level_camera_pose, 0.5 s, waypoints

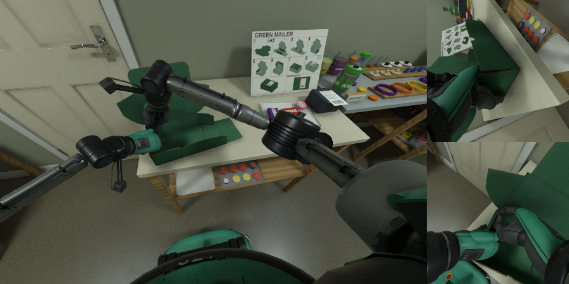R -199 379 326, -11 92 -38, -39 31 87, 0, tips 32 78 95, 30 110 121, 5 40 64, -10 38 59, -22 37 55. L -226 454 327, -29 76 58, -93 -7 -37, 6, tips 13 -37 125, 21 -58 125, 4 -58 125, -13 -57 122, -27 -61 109. Base. Head -11 45. Camera 478, 2 79 61, 100 -3 0
R450595332489592462461531587000t500500500i500500500m500500500r500500500l500500500 L444613332471576558407493463006t500500500i500500500m500500500r500500500l500500500 B500500500 E500500

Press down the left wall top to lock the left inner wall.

R451600331490591460461533586000i498500500m500499500 L444614332471576558407492463000t501492498i500504499m500502499r501501500 E505500
